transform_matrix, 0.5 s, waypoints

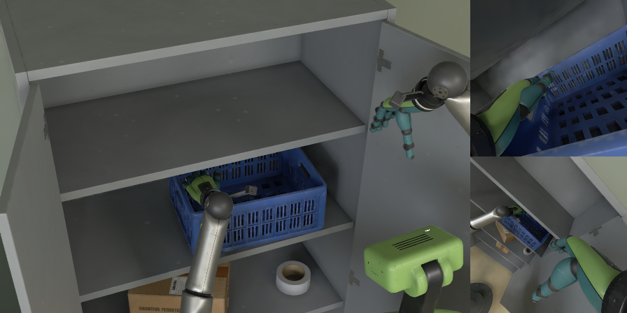R 319 -1 530, 0 0 -100, 93 36 0, 96, tips 15 -12 123, 21 106 124, 4 106 125, -13 107 122, -28 104 102. L 668 381 129, 48 0 -88, -84 -30 -46, 0, tips 65 -96 80, 23 -80 105, 4 -84 111, -13 -78 106, -31 -69 91. Camera -862 481 1357, 81 -10 -58, -12 -99 0
right matrix: -0.362 0.932 0.002 0.319 0.932 0.362 0.002 -0.001 0.001 0.003 -1.000 0.530; gripper: 0.096; thumb: 0.015 -0.012 0.123; index: 0.021 0.106 0.124; middle: 0.004 0.106 0.125; ring: -0.013 0.107 0.122; little: -0.028 0.104 0.102
left matrix: 0.263 -0.837 0.480 0.668 -0.954 -0.298 0.003 0.381 0.141 -0.458 -0.877 0.129; gripper: 0.000; thumb: 0.065 -0.096 0.080; index: 0.023 -0.080 0.105; middle: 0.004 -0.084 0.111; ring: -0.013 -0.078 0.106; little: -0.031 -0.069 0.091

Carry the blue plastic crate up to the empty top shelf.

right matrix: -0.362 0.932 0.002 0.319 0.932 0.362 0.001 -0.001 0.000 0.002 -1.000 0.530
left matrix: 0.265 -0.837 0.479 0.634 -0.953 -0.302 0.000 0.470 0.145 -0.457 -0.878 0.128; ring: -0.013 -0.079 0.107; little: -0.033 -0.069 0.092
